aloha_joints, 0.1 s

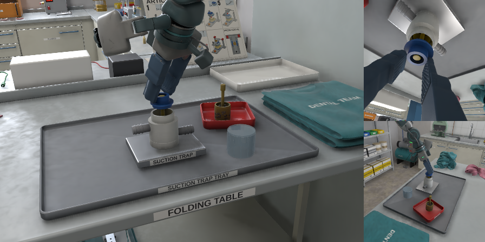R joints -12 44 95 -3 14 5, 721 147 142, 45 9 -89, -18 98 0, 30. Torso joints 323. Base. Camera 142 516 379, 73 -55 -40, -62 -79 -3
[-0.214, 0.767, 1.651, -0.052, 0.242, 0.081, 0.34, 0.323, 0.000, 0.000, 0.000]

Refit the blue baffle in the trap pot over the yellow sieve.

[-0.215, 0.774, 1.652, -0.055, 0.233, 0.083, 0.00, 0.323, 0.000, 0.000, 0.000]
